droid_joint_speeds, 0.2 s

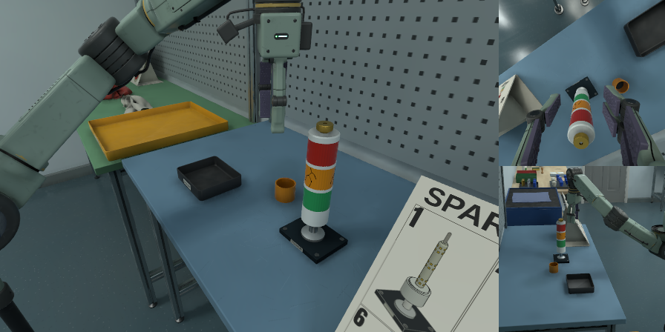R joints -40 122 71 76 61 114 148, 716 -51 275, -1 0 -100, 28 96 0, 63. Torso joints 602. Base. Camera 536 -465 429, 27 83 -49, 95 -32 -2

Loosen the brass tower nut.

[0.02, 0.01, 0.01, -0.03, 0.00, 0.01, 0.00, 0.48, 0.000, 0.000, 0.000, 0.00]
